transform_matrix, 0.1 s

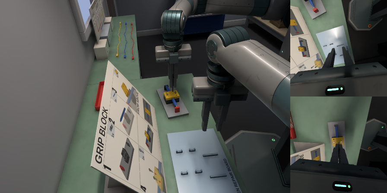R 569 117 110, 0 0 -100, -98 -19 0, 3. L 427 362 142, 0 0 -100, -99 -15 0, 30. Base. Camera 498 778 597, 22 -74 -64, -97 -21 -9
right matrix: 0.193 -0.981 0.002 0.569 -0.981 -0.193 0.001 0.117 -0.001 -0.002 -1.000 0.110; gripper: 0.003
left matrix: 0.148 -0.989 0.005 0.427 -0.989 -0.148 -0.001 0.362 0.002 -0.004 -1.000 0.142; gripper: 0.030
base: 0.000 0.000 0.000

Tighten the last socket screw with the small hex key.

right matrix: 0.727 -0.687 0.000 0.559 -0.687 -0.727 0.001 0.113 -0.001 -0.001 -1.000 0.110; gripper: 0.000
left matrix: 0.148 -0.989 0.005 0.427 -0.989 -0.148 -0.001 0.362 0.002 -0.005 -1.000 0.142
